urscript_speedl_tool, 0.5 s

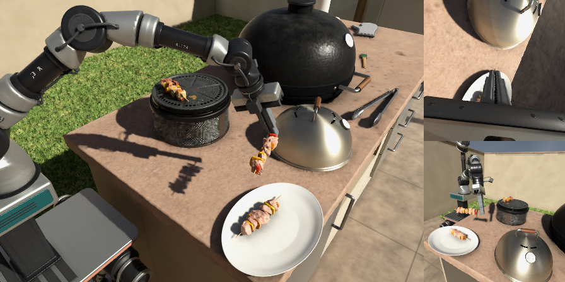R 180 535 730, 43 90 9, 85 -37 -38, 2. Camera 743, 0 61 79, 100 1 0

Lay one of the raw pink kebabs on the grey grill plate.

speedl(in_tool([0.175, -0.149, -0.082, 0.14, 0.18, -0.46]), a=5)
rq_move(255)
